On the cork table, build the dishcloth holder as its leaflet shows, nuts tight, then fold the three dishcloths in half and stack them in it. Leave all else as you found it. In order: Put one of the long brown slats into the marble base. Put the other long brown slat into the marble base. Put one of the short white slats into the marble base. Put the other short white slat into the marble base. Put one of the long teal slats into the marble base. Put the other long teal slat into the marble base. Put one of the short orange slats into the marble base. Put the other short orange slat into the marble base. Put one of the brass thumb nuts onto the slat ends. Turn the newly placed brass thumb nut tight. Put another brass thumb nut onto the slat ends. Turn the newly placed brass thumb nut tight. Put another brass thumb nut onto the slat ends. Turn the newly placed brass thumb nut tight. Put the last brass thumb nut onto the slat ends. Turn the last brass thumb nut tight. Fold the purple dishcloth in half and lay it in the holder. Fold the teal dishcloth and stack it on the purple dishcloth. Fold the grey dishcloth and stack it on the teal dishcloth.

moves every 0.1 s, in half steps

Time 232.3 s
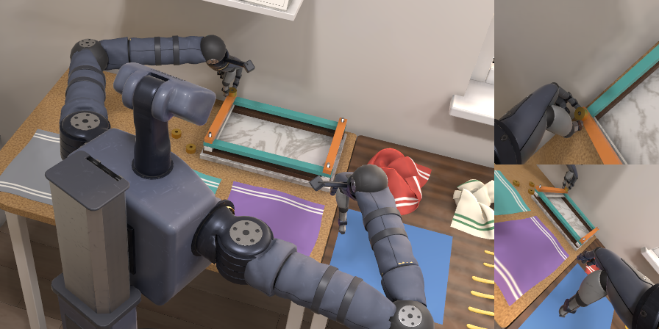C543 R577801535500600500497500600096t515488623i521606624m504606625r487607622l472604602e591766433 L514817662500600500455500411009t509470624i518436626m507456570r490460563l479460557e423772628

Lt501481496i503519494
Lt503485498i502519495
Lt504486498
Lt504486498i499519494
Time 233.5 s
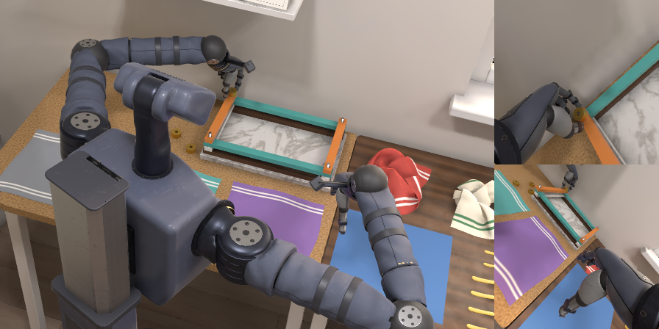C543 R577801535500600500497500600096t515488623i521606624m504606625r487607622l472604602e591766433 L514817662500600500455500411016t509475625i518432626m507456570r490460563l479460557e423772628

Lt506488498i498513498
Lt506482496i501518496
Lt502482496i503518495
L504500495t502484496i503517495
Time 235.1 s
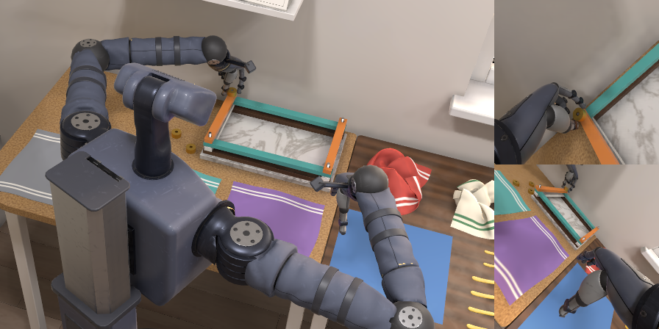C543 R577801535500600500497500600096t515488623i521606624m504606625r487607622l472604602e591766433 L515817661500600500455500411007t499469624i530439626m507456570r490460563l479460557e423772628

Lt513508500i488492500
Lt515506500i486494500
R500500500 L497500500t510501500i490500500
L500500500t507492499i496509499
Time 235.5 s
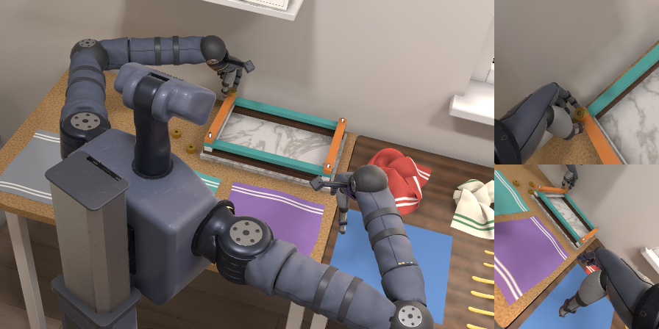C543 R577801535500600500497500600096t515488623i521606624m504606625r487607622l472604602e591766433 L514818662500600500455500411016t510475624i516433626m507456570r490460563l479460557e422772628

Lt506484497i501517496
Lt505481496i502519495
Lt502483496i503518495
hold
Lt501484496i504517495
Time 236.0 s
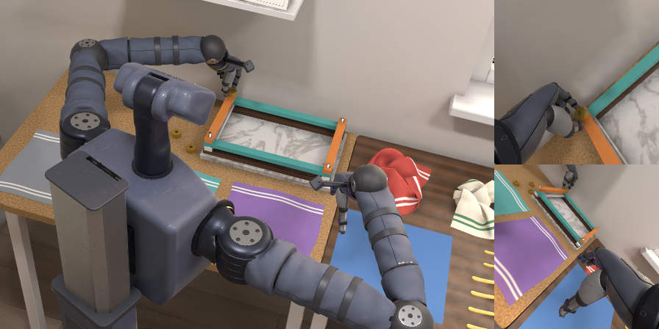C543 R577801535500600500497500600096t515488623i521606624m504606625r487607622l472604602e591766433 L514818662500600500455500411009t510471624i516436626m507456570r490460563l479460557e422772628

Lt501483496i505518494
Lt501482496
Lt501481497i503519494
Lt503485498i501519494
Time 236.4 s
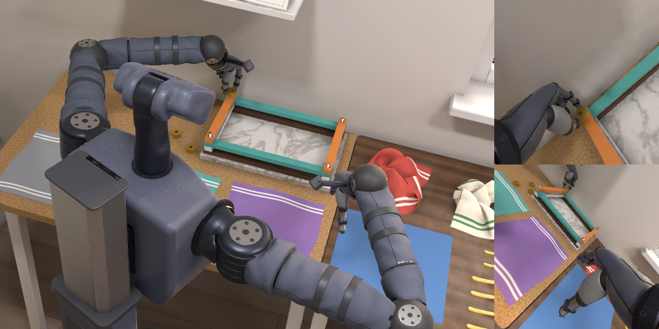C543 R577801535500600500496500600096t515488623i521606624m504606625r487607622l472604602e591766433 L514818663500600501455501410001t505464624i523438626m507456570r490460563l479460557e422772628

L507498491t503485498
Li498519494
Lt495504501i504502500
Lt493507501i505500500
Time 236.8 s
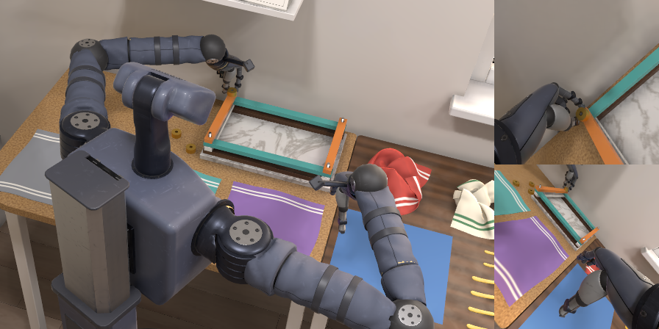C543 R577801535500600500497500600096t515488623i521606624m504606625r487607622l472604602e591766433 L514817663500600501456501410000t501463624i529439627m507456570r490460563l479460557e422772628

Lt495508500i503498499
L502502494t502508500i497496499
Lt510508500i490493500
Lt515508500i486493500
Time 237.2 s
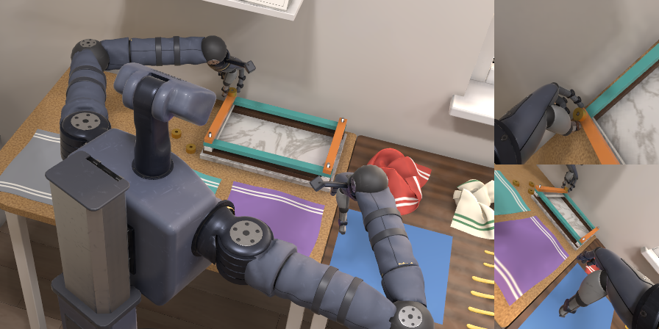C543 R577801535500600500497500600096t515488623i521606624m504606625r487607622l472604602e591766433 L515818662500600500455500411013t505473625i524434626m507456570r490460563l479460557e423772628

Lt513504500i488497500
Lt508496499i494505499
Lt506487497i499514497
Lt506481496i502519496
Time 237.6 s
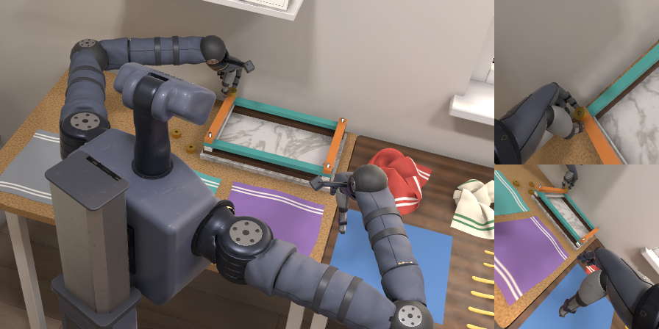C543 R577801535500600500497500600096t515488623i521606624m504606625r487607622l472604602e591766433 L514818662500600500455500411011t510472624i515435626m507456570r490460563l479460557e423772628

Lt502482496i503518495
Li503517495
Lt502484496i504517494
Lt501483496i504518494
Lt501482496i504518494
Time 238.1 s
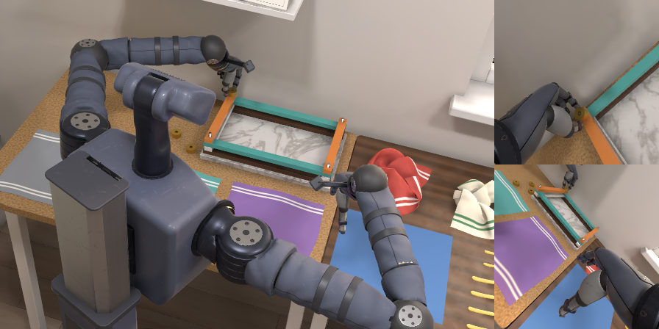C543 R577801535500600500497500600096t515488623i521606624m504606625r487607622l472604602e591766433 L514818662500600500455500411009t509470624i518436626m507456570r490460563l479460557e423772628

Lt501481496i504519494
Lt503484498
Lt504485498i501519494
Lt504486498
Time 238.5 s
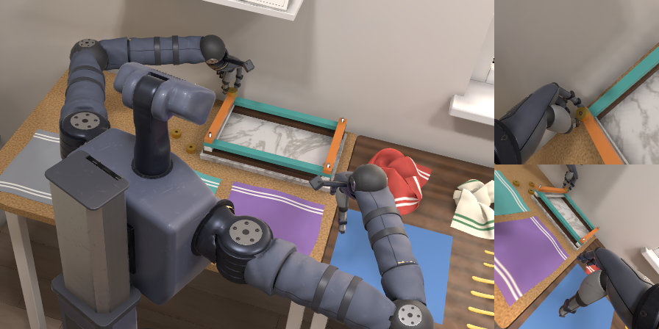C543 R577801535500600500497500600096t515488623i521606624m504606625r487607622l472604602e591766433 L514818663500600501456501410000t505463624i526439626m507456570r490460563l479460557e422772628

Lt495503501i503503500
Lt493506501i504501500
Li504500500
Lt500507500i499497499
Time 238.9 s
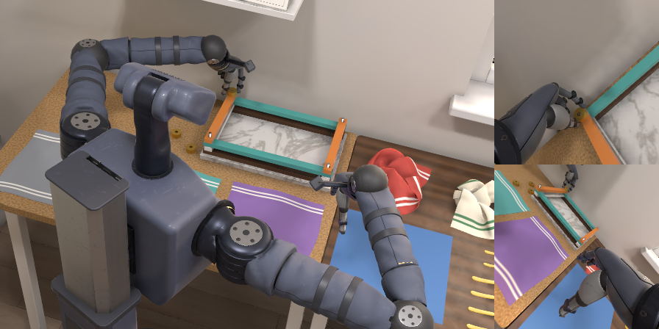C543 R577801535500600500497500600096t515488623i521606624m504606625r487607622l472604602e591766433 L515817662500600500455500411004t498467625i531440626m507456570r490460563l479460557e423772628

Lt508508500i493493500
Lt514509500i487492500
Lt514507500i486495500
Lt509499499i491502499
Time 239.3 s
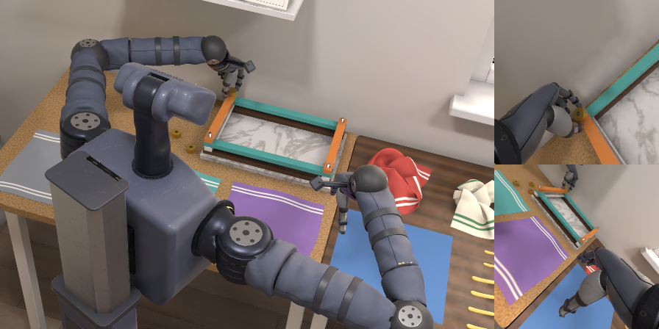C543 R577801535500600500497500600096t515488623i521606624m504606625r487607622l472604602e591766433 L515818662500600500455500411016t509475625i519432626m507456570r490460563l479460557e423772628

Lt507490498i497511498
Lt506482496i501518496
Lt502481496i503519495
hold
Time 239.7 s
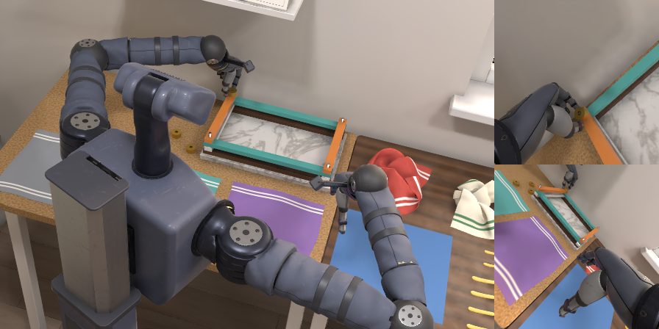C543 R577801535500600500497500600096t515488623i521606624m504606625r487607622l472604602e591766433 L514818662500600500455500411010t510471624i515436626m507456570r490460563l479460557e423772628

Li504517495
Lt502484496
Lt501483496i504518494
Lt501482496i504519494
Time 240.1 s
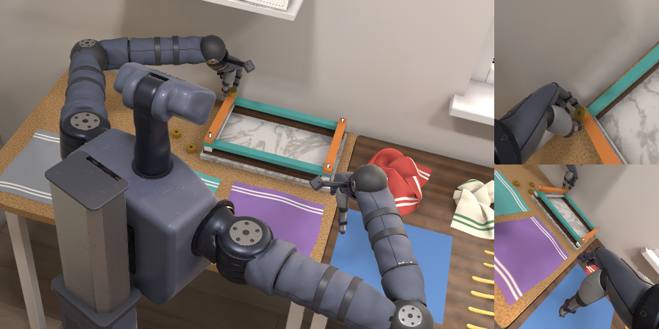C543 R577801535500600500497500600096t515488623i521606624m504606625r487607622l472604602e591766433 L514818662500600500455500411009t509470624i519436626m507456570r490460563l479460557e423772628

Lt501481497
Lt502482497i502520494
Lt503485498
Lt496502501i504504500
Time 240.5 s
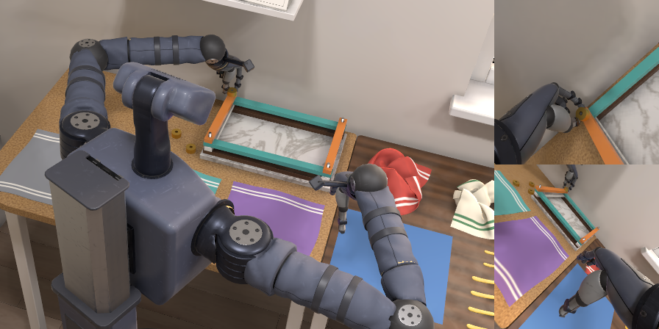C543 R577801535500600500497500600096t515488623i521606624m504606625r487607622l472604602e591766433 L514817663500600501456501410000t504462624i527440626m507456570r490460563l479460557e422772628

Lt494505501i504501500
Lt494506500i504500499
Lt498506500i501499499
Lt504507500i495494500
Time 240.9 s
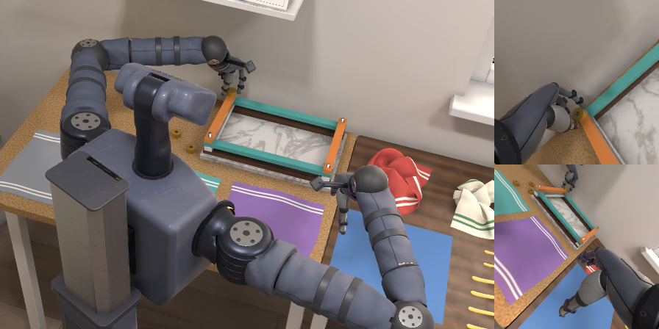C543 R577801535500600500497500600096t515488623i521606624m504606625r487607622l472604602e591766433 L515818662500600500455500411006t498468624i531439626m507456570r490460563l479460557e423772628

Lt512509500i489492500
Lt515507500i486494500
L500500500t512502500i489499500
Lt508494499i495507499
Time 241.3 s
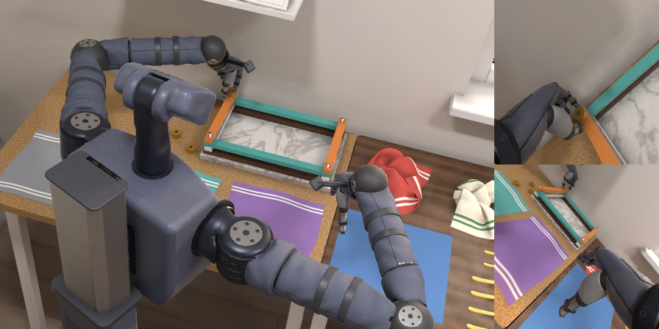C543 R577801535500600500497500600096t515488623i521606624m504606625r487607622l472604602e591766433 L514818662500600500455500411016t510475624i516433626m507456570r490460563l479460557e423772628

Lt507485498i500516497
Lt506481496i502519495
Lt502482496
Li503517495
Lt501484496i504517495
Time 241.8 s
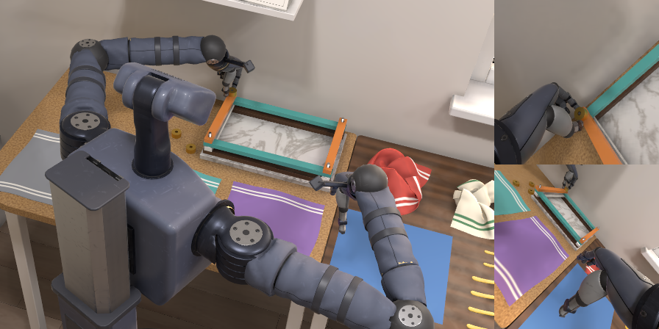C543 R577801535500600500497500600096t515488623i521606624m504606625r487607622l472604602e591766433 L514818662500600500455500411010t509471624i515436626m507456570r490460563l479460557e423772628

Lt502483496i505518494
Lt501482496
Lt501481496i503519494
Li502519494
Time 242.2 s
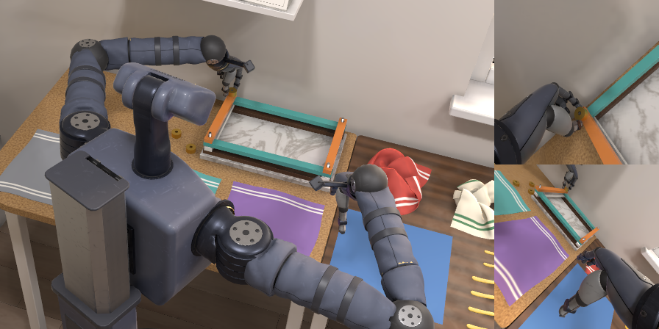C543 R577801535500600500497500600096t515488623i521606624m504606625r487607622l472604602e591766433 L514818662500600501455501411005t506466624i521437626m507456570r490460563l479460557e423772628

Lt503484498i501519495
Lt504486498i499519494
Lt495503501i504503500
Lt493506500i505500499
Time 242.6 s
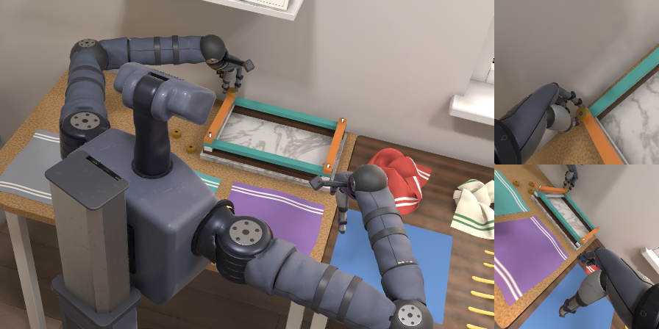C543 R577801535500600500497500600096t515488623i521606624m504606625r487607622l472604602e591766433 L514817663500600501456501410000t503462624i528440627m507456570r490460563l479460557e422772628

Lt495507500i504499499
Lt501508500i498496499
Lt509509500i492493500
Lt514508500i486493500
